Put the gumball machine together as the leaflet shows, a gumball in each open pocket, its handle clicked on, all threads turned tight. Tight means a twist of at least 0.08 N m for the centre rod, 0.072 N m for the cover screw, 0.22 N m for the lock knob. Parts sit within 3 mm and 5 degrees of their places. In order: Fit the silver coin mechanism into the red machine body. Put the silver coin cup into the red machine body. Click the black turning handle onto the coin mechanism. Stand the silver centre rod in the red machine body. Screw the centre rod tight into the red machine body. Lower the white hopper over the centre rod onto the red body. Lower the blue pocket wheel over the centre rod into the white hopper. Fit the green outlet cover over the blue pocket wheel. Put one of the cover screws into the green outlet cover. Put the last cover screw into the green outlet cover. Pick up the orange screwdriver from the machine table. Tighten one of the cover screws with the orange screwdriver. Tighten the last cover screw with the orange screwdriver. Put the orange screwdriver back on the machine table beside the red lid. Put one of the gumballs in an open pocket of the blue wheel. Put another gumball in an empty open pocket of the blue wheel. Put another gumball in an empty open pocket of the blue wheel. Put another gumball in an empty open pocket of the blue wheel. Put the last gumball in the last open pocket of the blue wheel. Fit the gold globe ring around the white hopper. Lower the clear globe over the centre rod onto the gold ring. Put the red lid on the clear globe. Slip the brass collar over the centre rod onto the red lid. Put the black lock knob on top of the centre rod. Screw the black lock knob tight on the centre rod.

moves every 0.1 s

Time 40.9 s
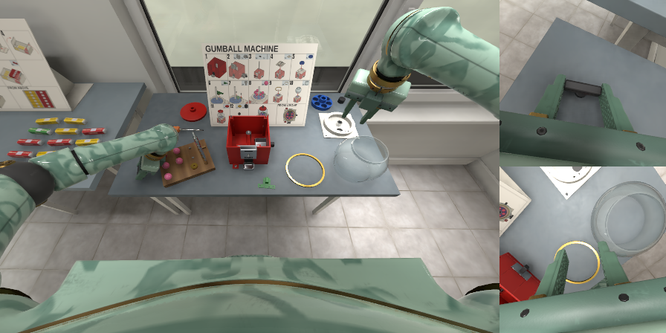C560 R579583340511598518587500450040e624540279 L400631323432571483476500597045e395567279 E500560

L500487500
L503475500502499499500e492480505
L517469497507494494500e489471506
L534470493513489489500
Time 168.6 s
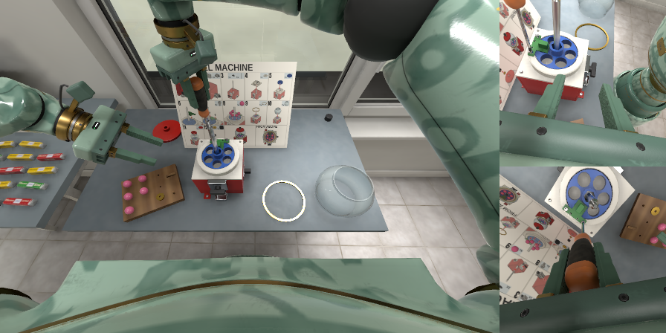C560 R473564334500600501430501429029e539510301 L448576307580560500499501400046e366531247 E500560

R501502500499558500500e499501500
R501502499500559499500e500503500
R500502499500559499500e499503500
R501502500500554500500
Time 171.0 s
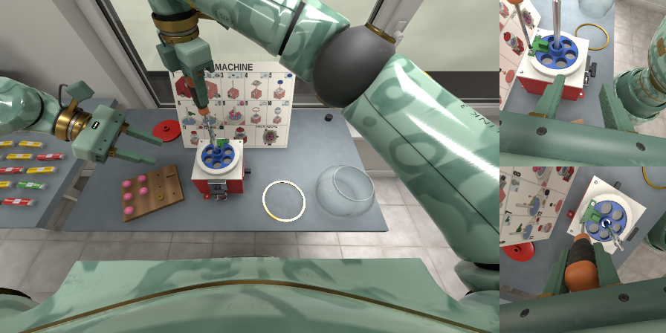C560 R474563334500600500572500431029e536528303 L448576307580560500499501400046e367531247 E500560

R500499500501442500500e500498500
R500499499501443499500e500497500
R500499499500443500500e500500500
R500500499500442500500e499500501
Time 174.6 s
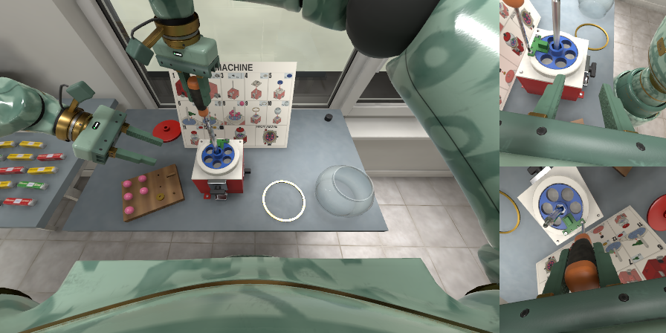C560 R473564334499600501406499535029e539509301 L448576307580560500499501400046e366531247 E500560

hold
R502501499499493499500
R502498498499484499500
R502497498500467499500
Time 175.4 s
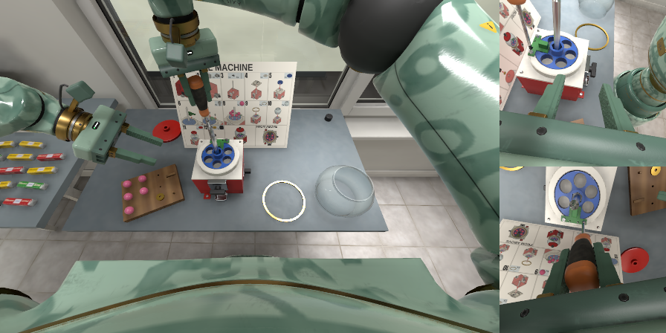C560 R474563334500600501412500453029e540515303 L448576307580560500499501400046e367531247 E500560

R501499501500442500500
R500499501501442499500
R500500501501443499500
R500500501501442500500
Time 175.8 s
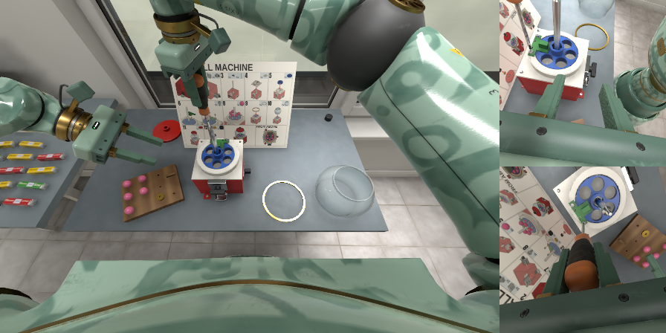C560 R474563334500600500476500403029e539521304 L448576307580560500499501400046e367531247 E500560

R500500501500442500500
R500499500500442499500
R499499500501442499500
R499499500501442500500e496508499
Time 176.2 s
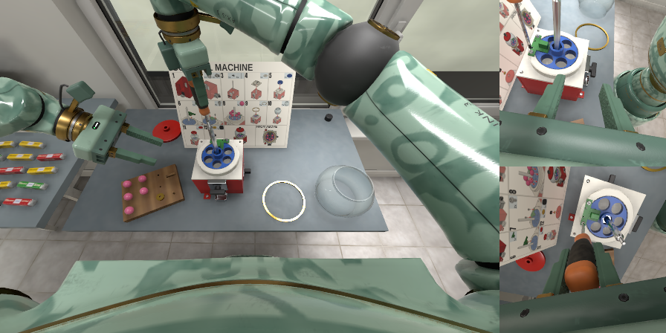C560 R474563335500600500556500417029e536527303 L448577307580560500499501400046e367531247 E500560

R499500500500442500500e499502499
R499500500501443500500e499499500
R499499500501442500500e499500500
R499499499501442500500e499501500
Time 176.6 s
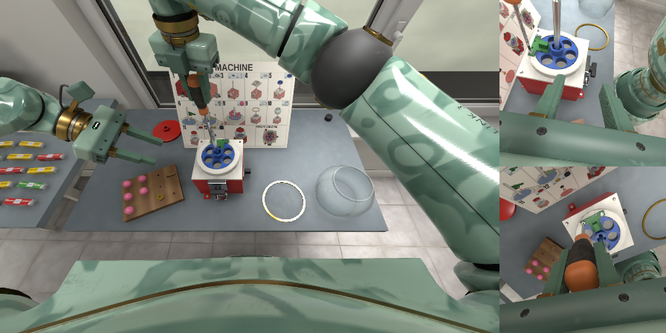C560 R473563335500600500597500475029e536527303 L448577307580560500499501400046e366531247 E500560

R499499499500442499500e498500499
R499499499500442499500e498499499
R500499498500443500500e501501500
R500499498501442500500e503502500
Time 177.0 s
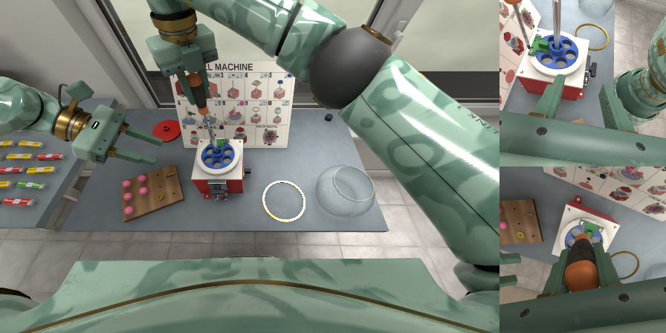C560 R473563334501600500577499563029e535527303 L448576307580560500499501400046e367531246 E500560

R500500498501446500500
R500503499500472500500
R500506500499503500500
R500505500500531500500
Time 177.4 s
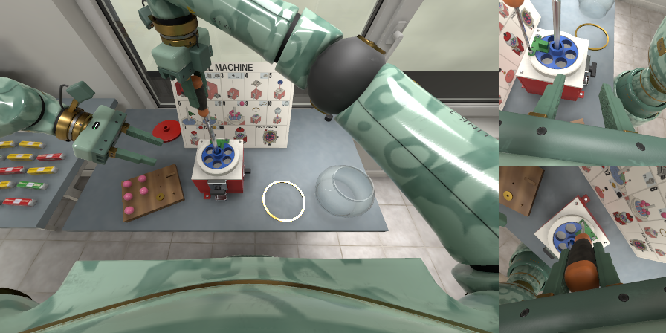C560 R473564334500600500545500589029e535529303 L448577307580560500499501400046e367531247 E500560

R501503500500548500500
R501502501500556500500
R501502502500559500500
R502502501500559500500
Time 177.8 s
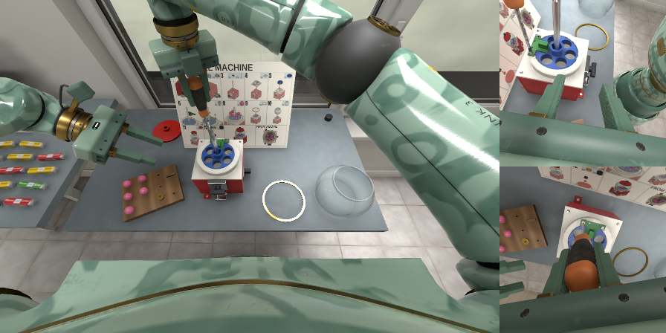C560 R473564335500600500593500536029e537525303 L448577307580560500499501400046e366531247 E500560

R502502501500559500500
R502502500500558500500
R502502500500559499500
R502502500500559499500
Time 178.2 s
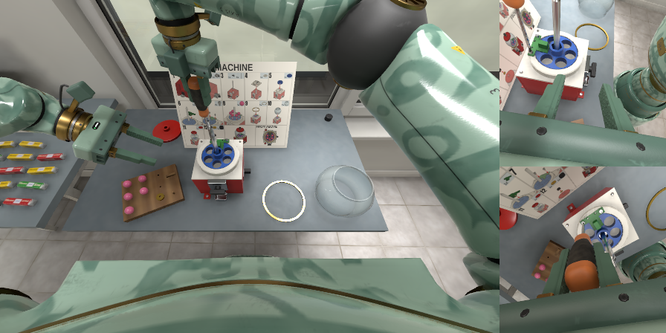C560 R473564335499600500589501454029e539519303 L448577307580560500499501400046e366531247 E500560

R502502500500558499500
R502502499500558499500
R502502499500557499500
R502502499499558499500
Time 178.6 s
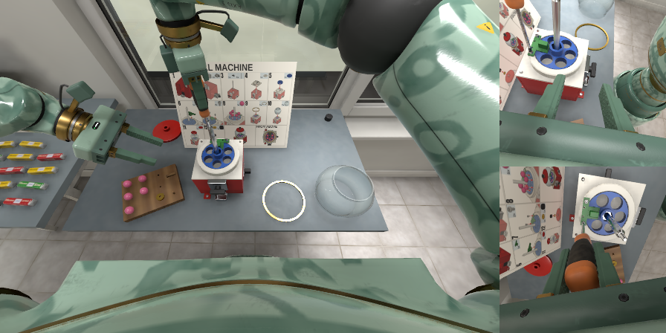C560 R474564335499600501526501403029e539513303 L448576307580560500499501400046e366531247 E500560

R502502499499558499500
R501502498500559499500
R501502498500558499500e500498499
R501502498500558499500e500503501
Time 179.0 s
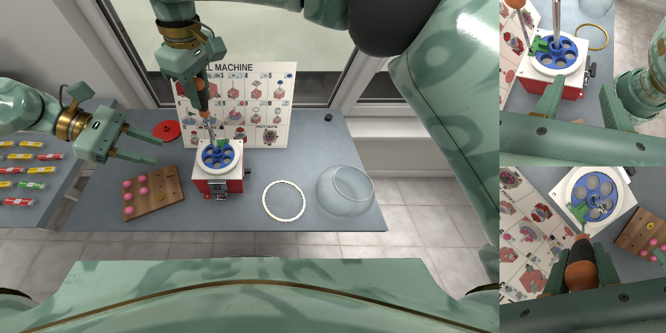C560 R474564334500600501446500416029e539509302 L448576307580560500499501400046e367531247 E500560

R501502499499558500500e500502501
R500502499499558500500e497498499
R500502499500559499500e498501499
R499502498500559499500e498503500
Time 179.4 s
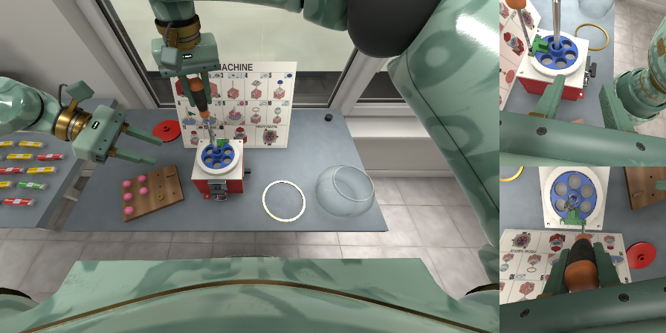C560 R474564334500600500401500484029e539509301 L448576307580560500499501400046e366531247 E500560

R500502499500555500500
R501502500500534500500
R501502500500513499500
R500502500500502499500
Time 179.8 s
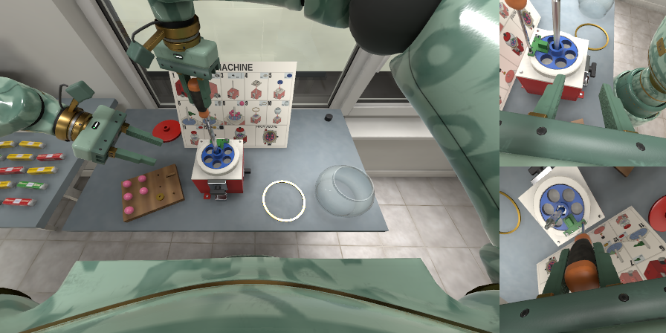C560 R473564334499600501406499535029e539508301 L448576307580560500499501400046e366531247 E500560

hold
R501501499500499499500
R501498499500493499500
R501495500500483499500
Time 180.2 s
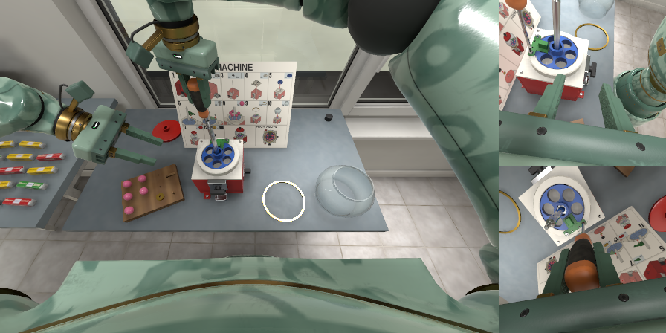C560 R473564334500600501406499534029e539508301 L448576307580560500499501400046e366531247 E500560

R502495500500466499500
R502497499500452500500
R501499500500444500500
R501499500500442500500
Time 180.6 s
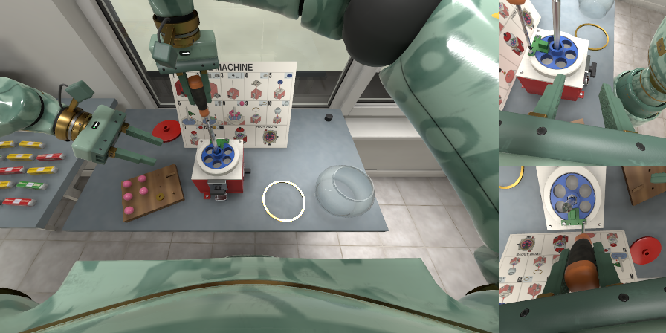C560 R474563334500600500404500471029e539512302 L448576307580560500499501400046e366531247 E500560

R501499500500442500500
R501499501501442500500
R500500501501443500500
R500500501501443499500
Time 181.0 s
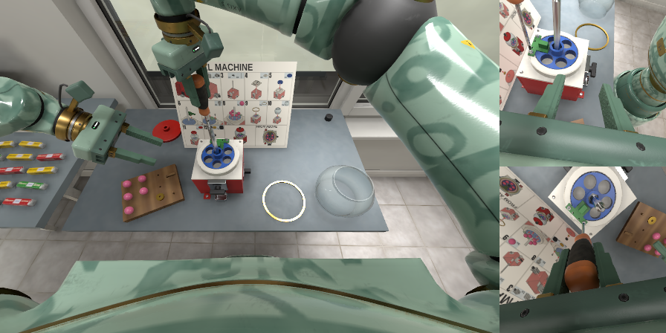C560 R474563334500600500457500410029e539519304 L448576307580560500499501400046e366531247 E500560

R500499501501442499500
R499499501500442499500
R499499500500443500500
R500500500501442500500
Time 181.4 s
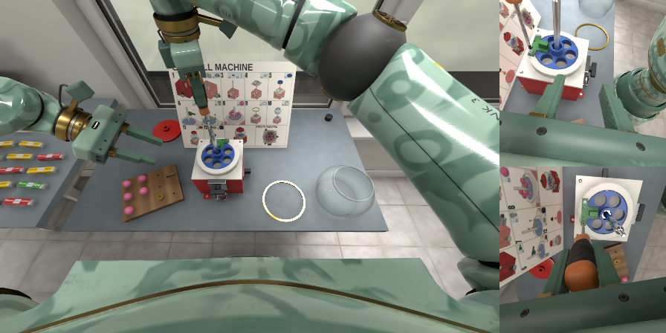C560 R474563335501600500528500404029e537525303 L448576307580560500499501400046e366531247 E500560

R499500500501442500500
R499500500501442499500e496504499
R499499500500442499500e498500498
R499499500500442500500e500499499
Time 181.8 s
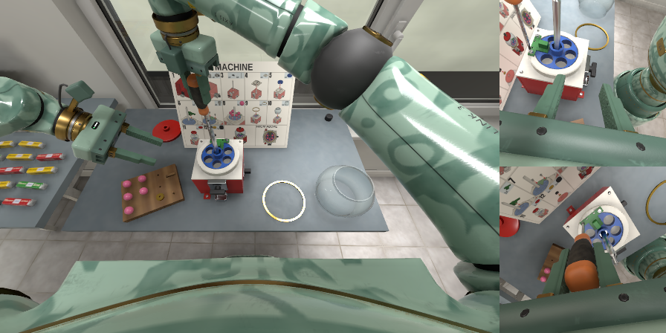C560 R474563335501600500594499466029e536527303 L448576307580560500499501400046e367531247 E500560

R499499499500442500500e500500499
R499499499501442500500e500499500
R499499498501443500500e499500501
R499499498500442500500e500501500
